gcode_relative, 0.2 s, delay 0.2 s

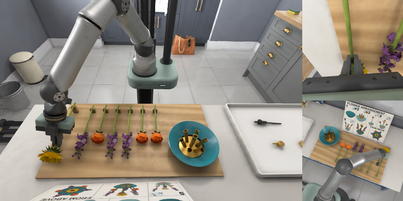R 580 -327 50, 31 -22 -93, -1 97 -23, 6. Camera 868 17 593, -69 3 -72, 1 100 3

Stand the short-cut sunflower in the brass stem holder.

G91 G1 X7.2 Y25.4 Z22.7 A-0.1 B-4.4 C0.0 S0.0
